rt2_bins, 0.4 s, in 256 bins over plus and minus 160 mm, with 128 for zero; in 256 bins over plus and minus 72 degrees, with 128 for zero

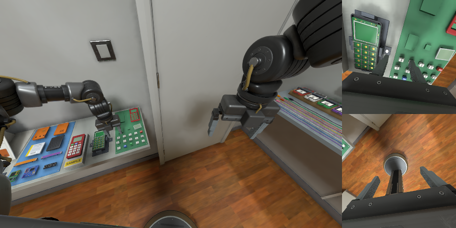R 354 -158 320, 0 0 -100, 0 -100 0, 110. L 515 367 49, 0 0 -100, 45 -89 0, 55. Camera 133 6 596, 72 5 -69, 7 -100 0

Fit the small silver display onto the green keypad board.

0 128 128 128 128 128 128 0 175 77 123 128 128 133 127
